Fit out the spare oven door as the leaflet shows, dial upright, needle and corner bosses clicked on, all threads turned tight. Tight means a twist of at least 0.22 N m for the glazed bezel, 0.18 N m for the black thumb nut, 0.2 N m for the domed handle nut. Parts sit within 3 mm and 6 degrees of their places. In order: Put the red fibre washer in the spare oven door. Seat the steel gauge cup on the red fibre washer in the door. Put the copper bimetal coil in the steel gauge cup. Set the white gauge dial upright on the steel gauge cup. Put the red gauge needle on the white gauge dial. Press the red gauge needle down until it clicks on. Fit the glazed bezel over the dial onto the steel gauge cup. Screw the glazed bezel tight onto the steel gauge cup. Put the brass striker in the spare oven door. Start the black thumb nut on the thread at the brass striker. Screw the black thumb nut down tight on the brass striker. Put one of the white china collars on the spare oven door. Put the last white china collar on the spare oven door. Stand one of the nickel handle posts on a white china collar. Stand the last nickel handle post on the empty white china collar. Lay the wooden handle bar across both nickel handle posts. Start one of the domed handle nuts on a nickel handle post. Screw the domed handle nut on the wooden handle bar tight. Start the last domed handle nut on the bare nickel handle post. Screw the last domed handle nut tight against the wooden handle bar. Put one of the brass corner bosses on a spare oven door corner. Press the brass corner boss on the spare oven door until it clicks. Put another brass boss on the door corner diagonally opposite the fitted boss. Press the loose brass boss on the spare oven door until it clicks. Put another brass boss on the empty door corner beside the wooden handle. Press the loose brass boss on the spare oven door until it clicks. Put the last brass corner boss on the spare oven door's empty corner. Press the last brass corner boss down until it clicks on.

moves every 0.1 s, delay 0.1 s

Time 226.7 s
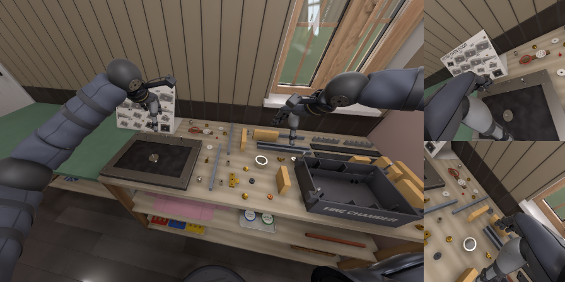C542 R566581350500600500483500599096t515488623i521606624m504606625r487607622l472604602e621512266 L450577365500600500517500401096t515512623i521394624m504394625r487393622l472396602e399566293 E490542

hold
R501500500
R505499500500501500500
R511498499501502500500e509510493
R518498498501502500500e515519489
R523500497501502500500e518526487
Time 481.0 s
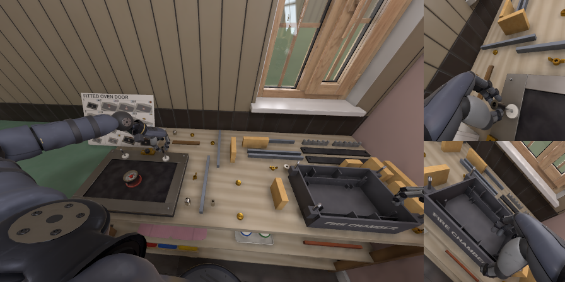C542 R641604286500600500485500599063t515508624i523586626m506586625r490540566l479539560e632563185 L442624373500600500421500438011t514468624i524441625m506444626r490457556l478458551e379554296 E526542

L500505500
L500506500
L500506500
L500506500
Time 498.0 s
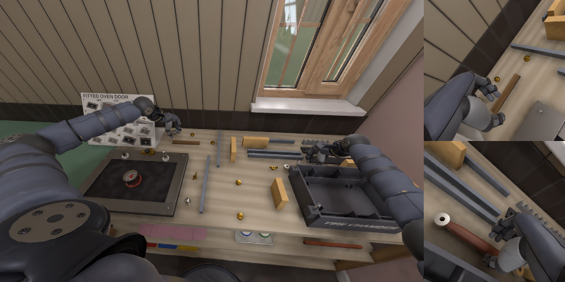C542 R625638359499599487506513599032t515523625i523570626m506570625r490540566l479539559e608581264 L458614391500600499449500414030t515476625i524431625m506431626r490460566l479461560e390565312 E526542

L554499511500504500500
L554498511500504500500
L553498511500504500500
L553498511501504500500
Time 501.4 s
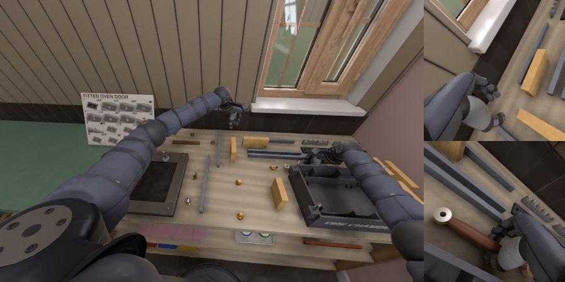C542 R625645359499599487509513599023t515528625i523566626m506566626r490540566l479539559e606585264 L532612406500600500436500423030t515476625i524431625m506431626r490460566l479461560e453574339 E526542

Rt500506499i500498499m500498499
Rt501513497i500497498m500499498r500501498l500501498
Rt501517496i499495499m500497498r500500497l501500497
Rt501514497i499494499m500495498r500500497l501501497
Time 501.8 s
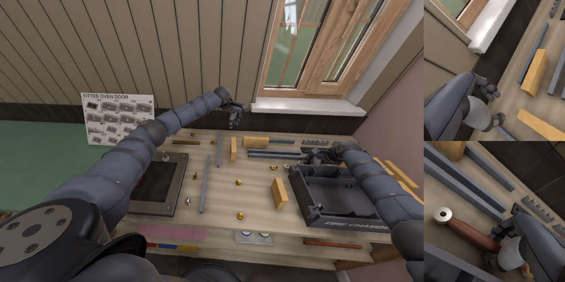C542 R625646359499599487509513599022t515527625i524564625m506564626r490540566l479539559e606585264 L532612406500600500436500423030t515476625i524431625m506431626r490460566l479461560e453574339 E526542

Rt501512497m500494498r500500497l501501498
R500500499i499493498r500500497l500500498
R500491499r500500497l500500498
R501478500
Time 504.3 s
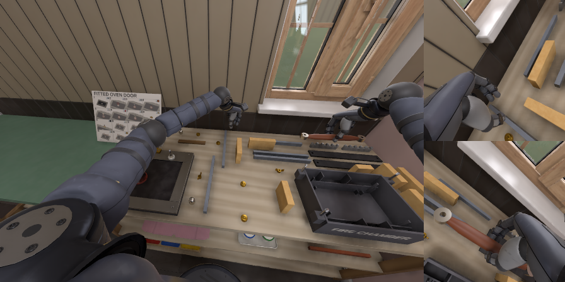C542 R625594359499599487509513599020t515529624i523565625m507565625r489542556l478542551e612562265 L532612406500600500436500423030t515476625i524431625m506431626r490460566l479461560e452574339 E526542

B500500547
B500500553
R499499501 L499499500 B500500558
B500500564
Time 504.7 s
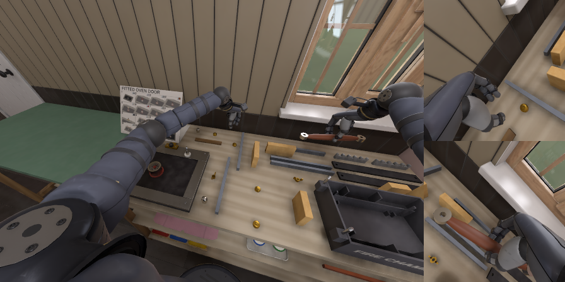C542 R625594359499599487509513599020t515529624i523565625m507565625r489542556l478542551e612562265 L532612406500600500436500423030t515476625i524431625m506431626r490460566l479461560e452574339 E526542

L498499500 B500500569
B500500573
B500500576
R499498500 B500500578
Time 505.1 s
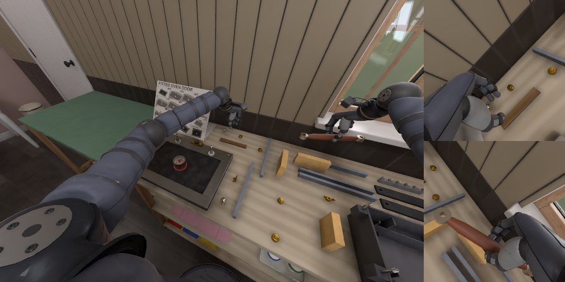C542 R625594359499599487509513599020t515529624i523565625m507565625r489542556l478542551e612562265 L531612406500600500436500423030t515476625i524431625m506431626r490460566l479461560e452574339 E526542

B500500581
Rt502512496r500501500 B500500583
L499500500 B500500585
B500500586
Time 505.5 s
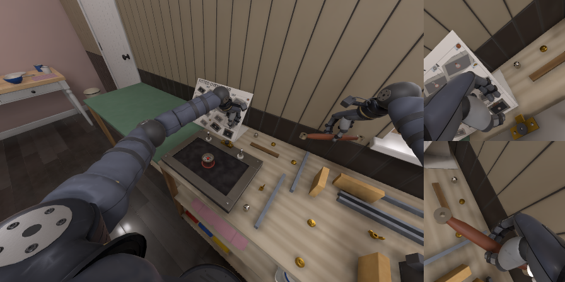C542 R624594359499599487509513599020t515529624i523565625m507565625r490543556l478542551e612562265 L531612406500600500436500423030t515476625i524431625m506431626r490460566l479461560e452574339 E526542

R499499499 B500500586
B500500585
B500500583
B500500582
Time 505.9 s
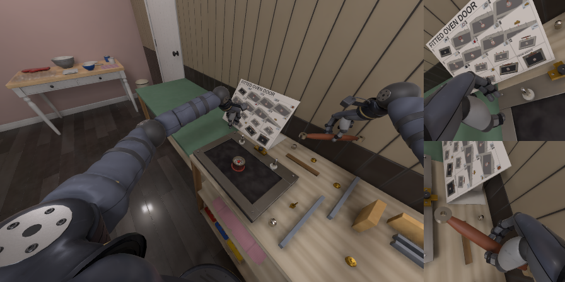C542 R624594359499599487509513599020t515529624i523565625m507565625r490543556l478542551e612562265 L531612406500600500436500423030t515476625i524431625m506431626r490460566l479461560e452574339 E526542

B500500579
B500500576
L500499499 B500500572
B500500569
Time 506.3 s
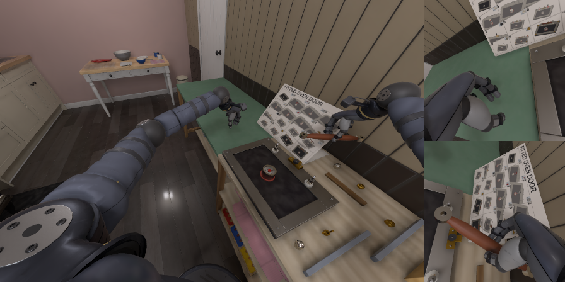C542 R624594359499599487509513599020t515529624i523565625m507565625r490543556l478542551e611562268 L531612406500600500436500423030t515476625i524431625m506431626r490460566l479461560e449574338 E526542

B500500564
B500500559
L501499499 B500500553
R501499498 B500500547
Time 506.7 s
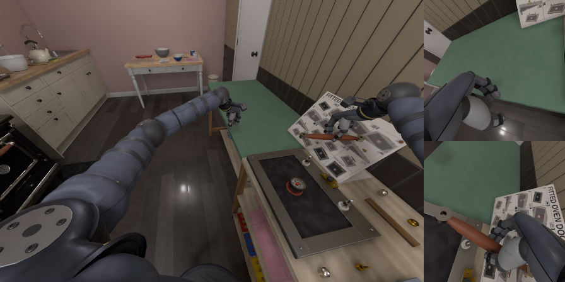C542 R624594359499599487509513599020t515529624i523565625m507565625r490543556l478542551e612562265 L531612406500600500436500423030t515476625i524431625m506431626r490460566l479461560e452574339 E526542

B500500541
B500500535
L501500499 B500500528
R501499499 B500500521
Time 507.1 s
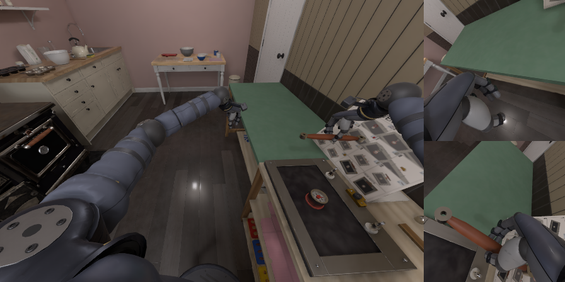C542 R625594359499599487509513599020t515529624i523565625m507565625r490543556l478542551e612562265 L532612406500600500436500423030t515476625i524431625m506431626r490460566l479461560e452574339 E526542

B500500514
R502499498 L502499499
hold
hold
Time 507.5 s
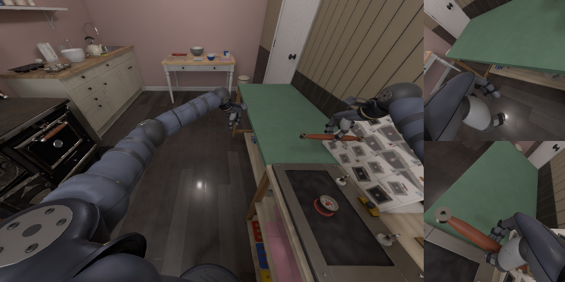C542 R625594358499599487509513599020t516529624i523565625m507565625r490543556l478542551e613562265 L532612406500600500436500423030t515476625i524431625m506431626r490460566l479461560e453574339 E526542

hold
L499500500
hold
hold
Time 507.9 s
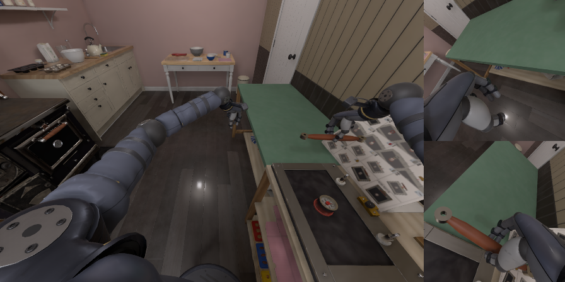C542 R625594358499599487509513599020t516529624i523565625m507565625r490543556l478542551e613562265 L532612406500600500436500423030t515476625i524431625m506431626r490460566l479461560e453574339 E526542

hold
E497500
E482500
E455500
E422500
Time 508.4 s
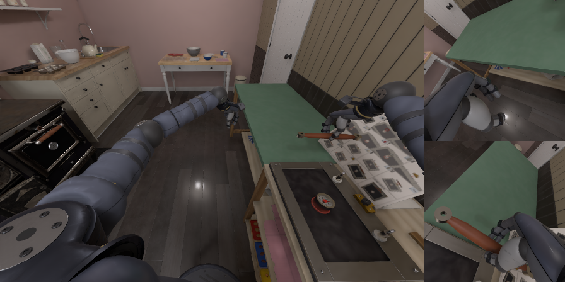C542 R623594361499599487507513599020t516529624i523565625m507565625r490543556l478542551e612562267 L529612406500600500437500422030t515476625i524431625m506431626r490460566l479461560e451574338 E525542

E391500
E367500
E351500
E345500
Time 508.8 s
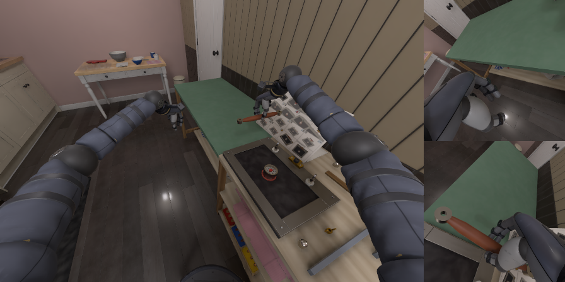C542 R548594402505599488460513591020t516529624i523565625m507565625r490543556l478542551e582562314 L443612399500600500481500402030t515476625i524431625m506431626r490460566l479461560e406574303 E497542

E350500
E365500
E390500
E421500
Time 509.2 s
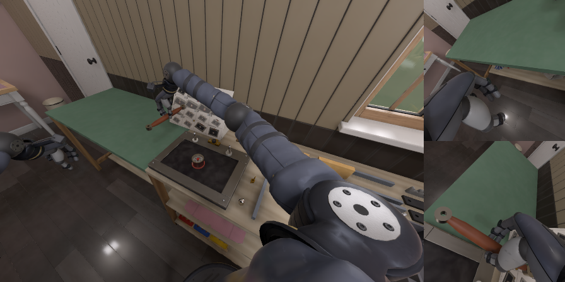C542 R447594400511599493418513556020t516529624i523565625m507565625r490543556l478542551e523562344 L361612342500600500536500407030t515476625i524431625m506431626r490460566l479461560e381574240 E465542

hold
hold
hold
hold
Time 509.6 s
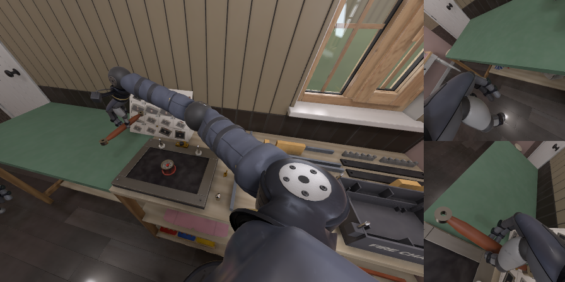C542 R403594380513599496406513531020t516529624i523565625m507565625r490543556l478542551e492562346 L336612300500600500560500420030t515476625i524431625m506431626r490460566l479461560e382574208 E449542

hold
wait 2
R511501502500505500500
R523504504500511500500
R535508507500519500500
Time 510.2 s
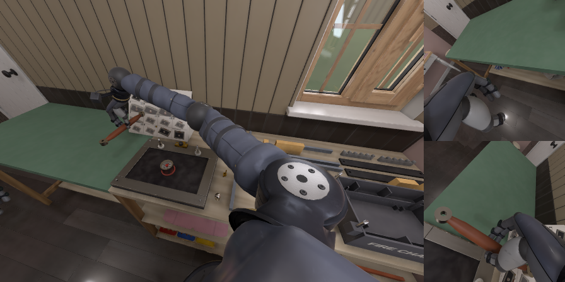C542 R406594380512599495408513536020t516529624i523565625m507565625r490543556l478542551e493563347 L336612300500600500560500420030t515476625i524431625m506431626r490460566l479461560e383574207 E449542

R542509508500526500500
R545509509500531500500
R543509508500533500500
R541509507500533500500
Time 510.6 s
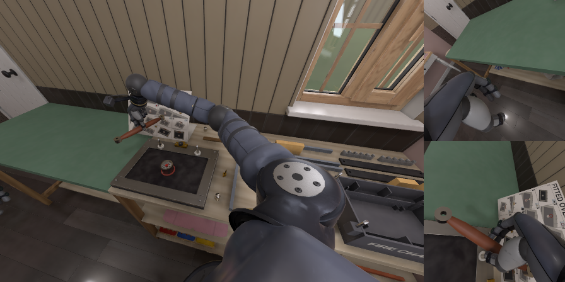C542 R423599383509599491429513569020t516529624i523565625m507565625r490543556l478542551e510569353 L336612299500600500560500420030t515476625i524431625m506431626r490460566l479461560e382574207 E449542

R540509507500533500500t501512497i500493498
R540511508499534499500e524503503
R540514508499534499500
R539518507500533499500
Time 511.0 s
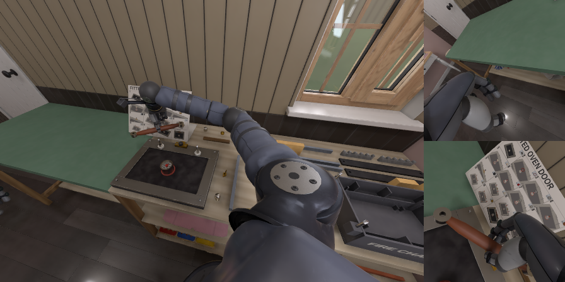C542 R440604386504599488470513595020t515529624i524564625m507565625r490543556l478542551e523572355 L336612299500600500560500420030t515476625i524431625m506431626r490460566l479461560e382574207 E449542

R538523506500532500500
R531528505500528500500
R522531504500523499500
R511528502500515499500
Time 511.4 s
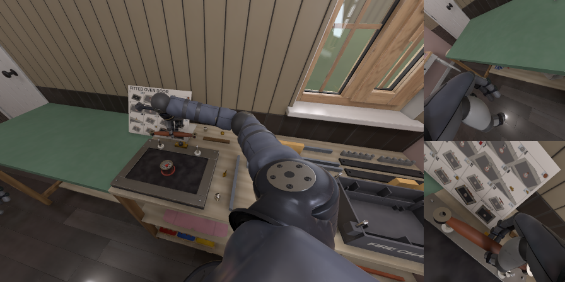C542 R455615389498599487513513598020t515529624i524564625m507565625r490543556l478542551e531576355 L335612299500600500560500420030t515476625i524431625m506431626r490460566l479461560e382574207 E449542

R504522500500507500500
R500511500500503500500
hold
R500499499
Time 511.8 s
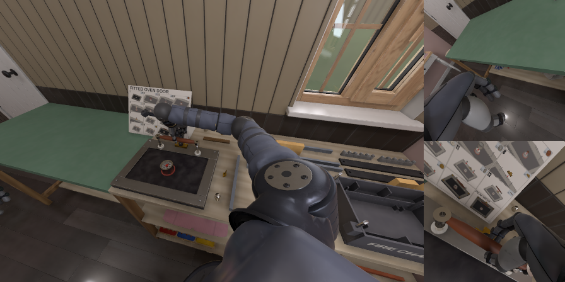C542 R456623389497599487524513596020t515529624i524564625m507565625r490543556l478542551e532580354 L336613299500600500560500420030t515476625i524431625m506431626r490460566l479461560e382574207 E449542

hold
hold
R500499498
R499500496
